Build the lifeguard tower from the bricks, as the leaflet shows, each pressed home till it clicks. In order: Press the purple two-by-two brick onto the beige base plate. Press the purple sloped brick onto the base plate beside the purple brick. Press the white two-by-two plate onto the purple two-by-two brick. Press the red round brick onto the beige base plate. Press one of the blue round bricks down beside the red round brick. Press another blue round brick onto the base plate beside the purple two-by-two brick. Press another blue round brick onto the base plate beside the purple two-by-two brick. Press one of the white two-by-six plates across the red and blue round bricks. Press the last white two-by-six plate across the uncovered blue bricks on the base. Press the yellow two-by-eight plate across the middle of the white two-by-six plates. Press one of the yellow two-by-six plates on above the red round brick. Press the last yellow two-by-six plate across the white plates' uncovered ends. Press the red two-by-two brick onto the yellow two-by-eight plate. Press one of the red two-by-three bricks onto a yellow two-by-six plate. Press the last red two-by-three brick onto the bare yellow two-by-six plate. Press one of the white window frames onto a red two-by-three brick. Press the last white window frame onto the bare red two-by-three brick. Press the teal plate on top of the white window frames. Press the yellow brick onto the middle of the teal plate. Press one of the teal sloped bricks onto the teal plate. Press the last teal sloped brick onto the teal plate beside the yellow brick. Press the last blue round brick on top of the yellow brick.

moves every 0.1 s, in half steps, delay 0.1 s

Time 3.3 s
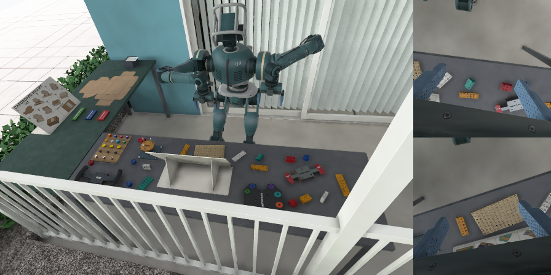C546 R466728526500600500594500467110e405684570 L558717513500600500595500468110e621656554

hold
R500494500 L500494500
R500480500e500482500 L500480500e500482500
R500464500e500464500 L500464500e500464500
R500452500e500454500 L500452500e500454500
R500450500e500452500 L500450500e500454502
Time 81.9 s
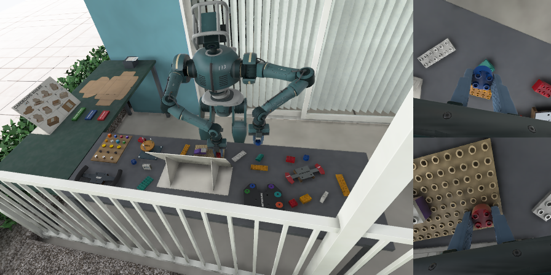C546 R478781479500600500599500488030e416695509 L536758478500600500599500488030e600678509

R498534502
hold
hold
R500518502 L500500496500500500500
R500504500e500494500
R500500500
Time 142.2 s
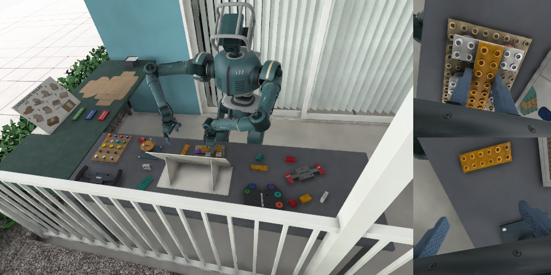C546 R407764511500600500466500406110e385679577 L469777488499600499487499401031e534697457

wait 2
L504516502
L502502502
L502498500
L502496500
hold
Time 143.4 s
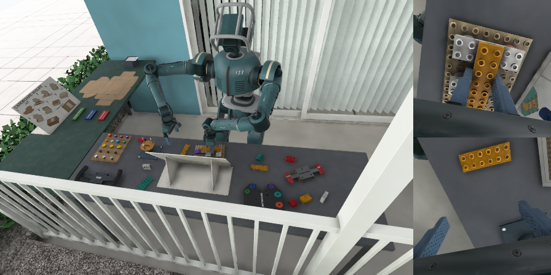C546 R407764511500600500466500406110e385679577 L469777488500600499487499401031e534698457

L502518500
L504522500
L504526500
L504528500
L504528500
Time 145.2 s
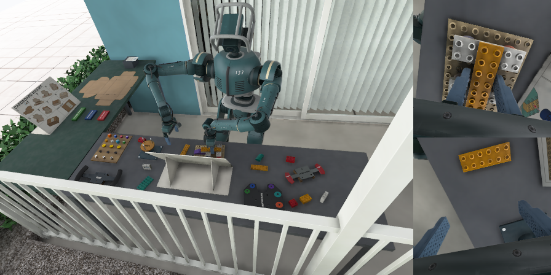C546 R407764511500600500466500406110e385679577 L469778488500600499487499401038e534698457

L500472500502500500500
L498474500502500500475e502480496
L492484502
L482494503
L468500505
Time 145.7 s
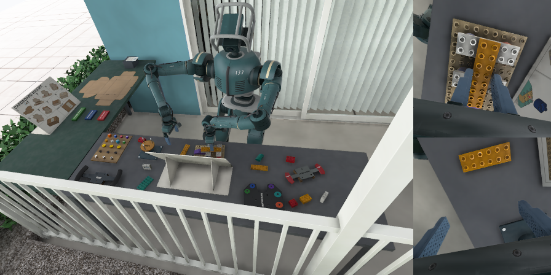C546 R407764511500600500466500406110e385679577 L468772488500600499487499401025e534694457

L458502504
L462502504
L474500503
L486504499500500500500
L496510500498500498500
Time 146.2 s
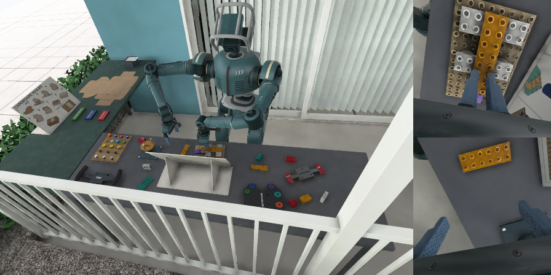C546 R407764511500600500466500406110e385679577 L460772489500600499487499401013e527696460

L500514500
L502516500
L502520500
L502528500
L504534500
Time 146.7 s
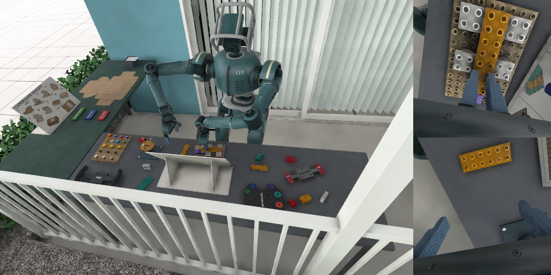C546 R407764511500600500466500406110e385679577 L459773489500600499487499401013e526697461

L504536500
L504540500
L504542500
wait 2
L502522500
L502504500
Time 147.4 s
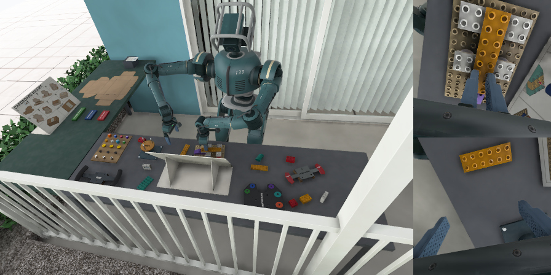C546 R407764511500600500466500406110e385679577 L459773489500600498487499401013e526697461

L500492500e500488498
L502482498500498500500
L512472494500490502500
L527470487502480500540
L545478478502470500540
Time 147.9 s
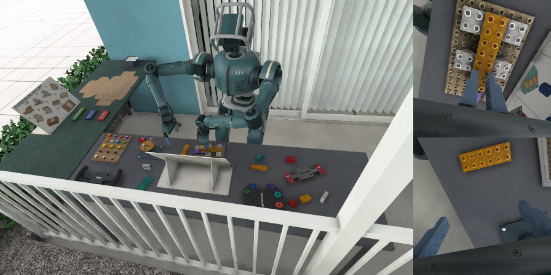C546 R407764511500600500466500406110e385679577 L461769488500600499492499400013e527695460

L559490470500466500540
L569498467500464500540
L571504467500462500540e569490477
L569506467500462500540
L569506467500462500540
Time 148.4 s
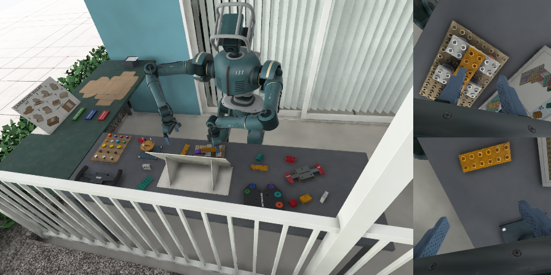C546 R407764511500600500466500406110e385679577 L477768480500600499524499403054e543692453

L571506467502462500540
L571506467502464498540
L569506467500464498534
L569506467500462498500
L569506467500462500500
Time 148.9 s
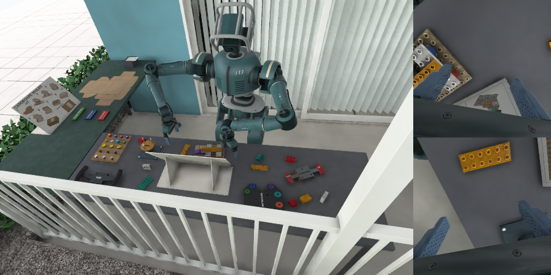C546 R407764511500600500466500406110e385679577 L496769471500600500556500417099e563692451

L569504467500464500500e574494509
L571504467500462498500e574488511
L569504465500462498500
L569506467500464500500
L569504467500464500500
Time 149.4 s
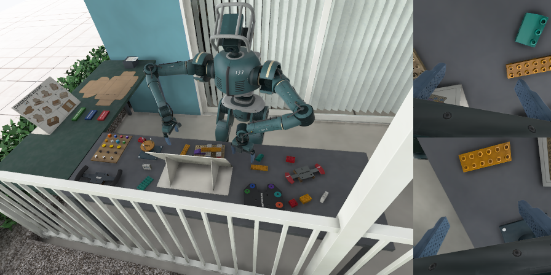C546 R407764511500600500466500406110e385679577 L516770462500600500583500444110e588690454

L569506467500464500500
L569510467500462498500
L561516470500466498500
L551522474500470500500
L533524483500478500500
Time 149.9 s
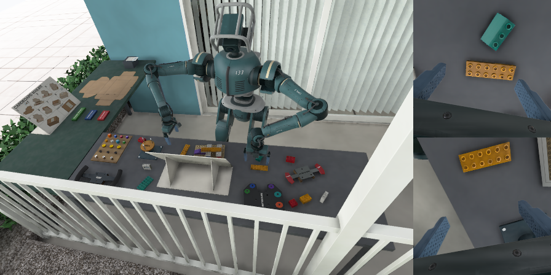C546 R407764511500600500466500406110e385679577 L532773454500600500596500470110e601691460

L518522493498484498500
L504512498
L500504500500498500500
hold
hold
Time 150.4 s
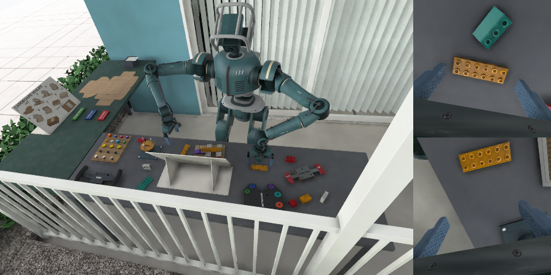C546 R407764511500600500466500406110e385679577 L535776453500600500598500480110e604692462

L498508500e494496496
L496516498
L496526498
L498532498500502500490
L498528498
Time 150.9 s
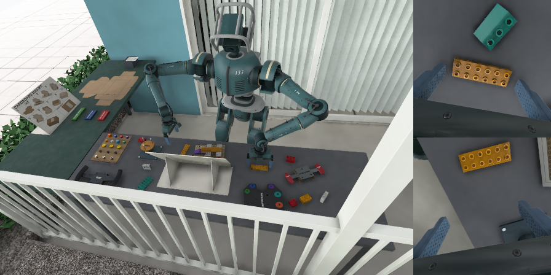C546 R407764511500600500466500406110e385679577 L535781452500600500598500480110e603692461

L498518500
hold
hold
hold
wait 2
L500502498500500500460
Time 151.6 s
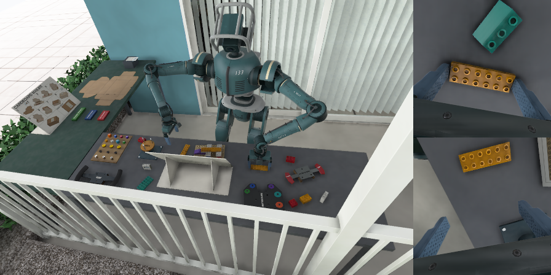C546 R407764511500600500466500406110e385679577 L534784452500600500598500479100e601694461

L500500498500500500460
L500492500500500500460
L498480502500498500490
L484468507500498500490
L463462515500498500490
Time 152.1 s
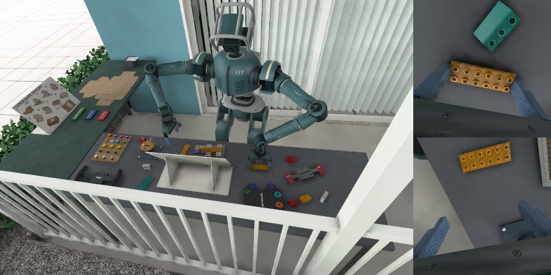C546 R407764511500600500466500406110e385679577 L533780453500600500598500480095e601693461

L437466526
L417474535500498500500e429498467
L404480540502496500500e415504467
L402484540e407506470
L400484542500498502500e403506476
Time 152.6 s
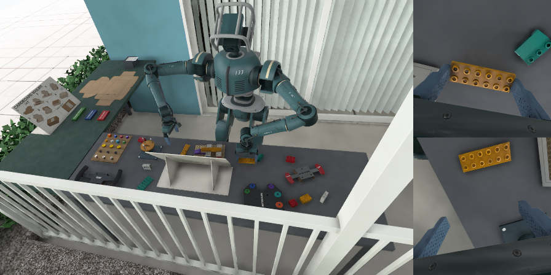C546 R407764511500600500466500406110e385679577 L515773460500600500598500482095e588693455

L402484540500496502500e403508484
L400482542e400506490
L402486540500496500500e400504496
L400484540
L404486540500498500500
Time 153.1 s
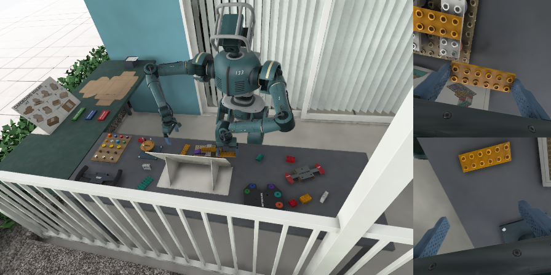C546 R407764511500600500466500406110e385679577 L489769471500600500599500485095e561695451

L410494538502498502500
L425504531500498502500
L449514520500498502500
L476520511500498500500
L492514504
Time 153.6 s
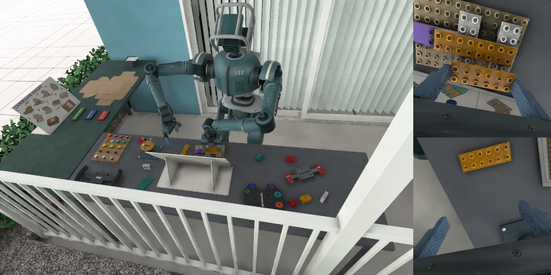C546 R407764511500600500466500406110e385679577 L470770479500600500599500487095e540698455

hold
hold
hold
L502508500
L502516500
L502518502e496502502
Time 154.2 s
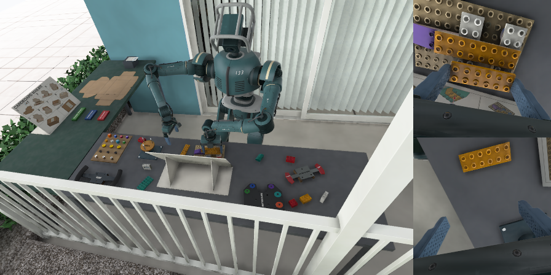C546 R407764511500600500466500406110e385679577 L469772480500600500599500487095e539699456

L502514502
L500508502
L500508500
L500510500
L502514500
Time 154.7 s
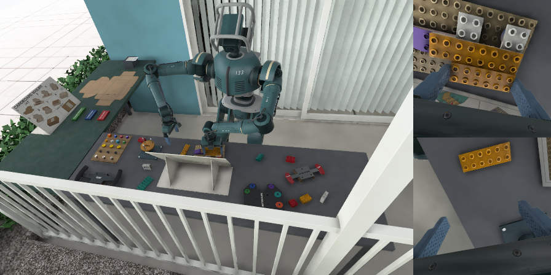C546 R407764511500600500466500406110e385679577 L469775480500600500599500487095e538700456

L502522500
L502528500
L504530500
L504534500
L504536500
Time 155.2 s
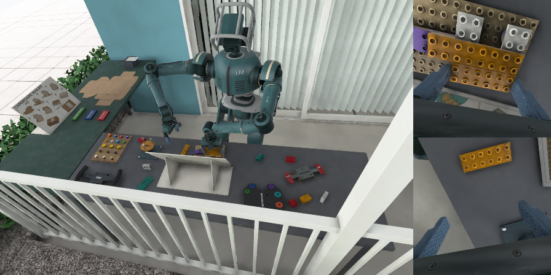C546 R407764511500600500466500406110e385679577 L469776480500600500599500487095e538701456

L504538502
hold
hold
L502520500
L502506500
L500502500
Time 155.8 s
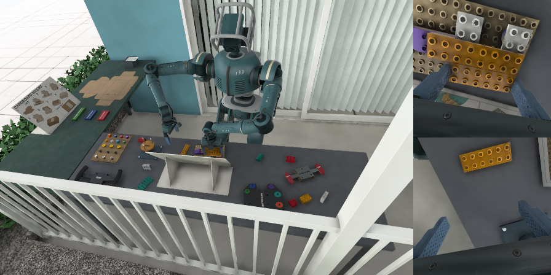C546 R407764511500600500466500406110e385679577 L469776480500600499599500487095e538701456

L500502500502500500510
L500502500502500500509
hold
hold
hold
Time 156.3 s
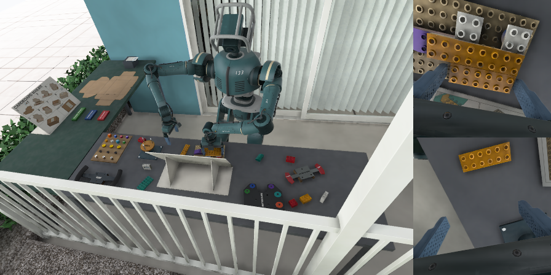C546 R407764511500600500466500406110e385679577 L469776480500600500599500487105e538701456

hold
R502502498 L500498500
R510504492 L500488500
R521510485 L502476500
R539518472e506500450 L508468498
R558526460e511500430 L520464495500498500500
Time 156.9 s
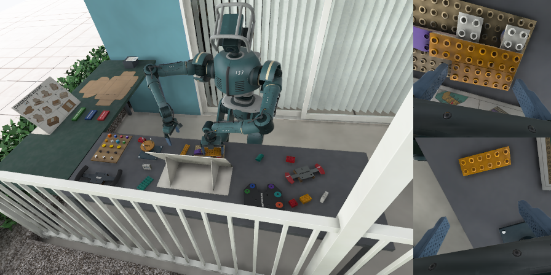C546 R409765509500600500466500406110e386679574 L470774480500600500599500487104e539700456

R564536454 L552470490500494500500
R560544458500502500500 L583480485500490500500
R539538472 L601490482500488500500e599482480
R519530487 L607496482500488500460e607480486
R504518496 L609498480500490500460
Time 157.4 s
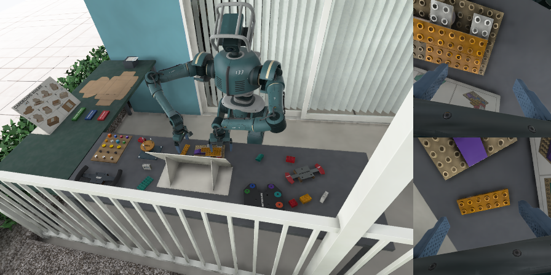C546 R423774500500600501465501406110e389683556 L485767477500600500600500494104e555695451

R502506500 L611498478500490498460
L609498472500488498460
L604498464500488498465
L598500452500490500500e607482532
L594500440500490500500
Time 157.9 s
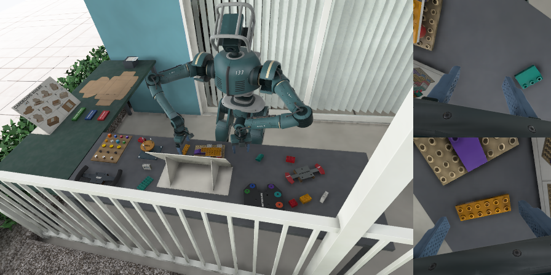C546 R424777499500600500465500406110e390684555 L517766469500600500600500505059e591691456

L585498429500490498500
L577498419500488498500
L568498411498488500500
L560500406498488500500
L556500402500488498500
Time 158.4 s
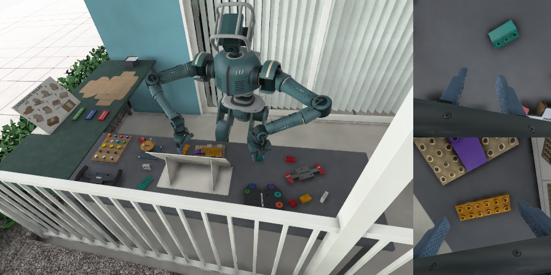C546 R424777499500600500465500406110e390684555 L535766451499600500599501514046e607688464

L552498400500490500500
L552498400500490500500e502490500
L552498402498488500500
L550498402498488500500
L552500402500488500500
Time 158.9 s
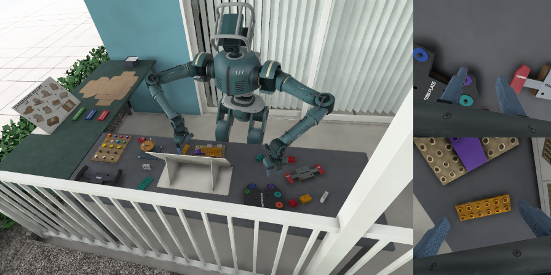C546 R424777499500600500465500406110e390684555 L551766422499600500597500525046e608687465

L552500400500490500500
L550500404498490498500
L548508412498490498500
L541516422498490500500
L528524447498492500500
